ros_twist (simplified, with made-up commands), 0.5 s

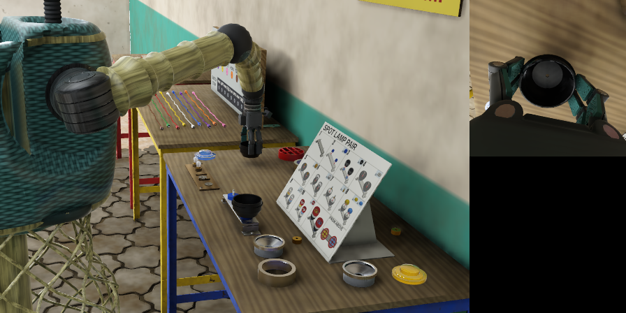R 826 288 62, 1 0 -100, -23 -97 0, 88. Base. Camera -313 -1633 751, 46 83 -31, 88 -48 3

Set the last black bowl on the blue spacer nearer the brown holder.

twist: {linear: {x: -0.143, y: -0.216, z: 0.044}, angular: {x: 0.00, y: -0.01, z: 0.00}}
gripper: {position: 0.084}
cmd_vel: {linear: {x: 0.000, y: 0.000}, angular: {z: 0.000}}
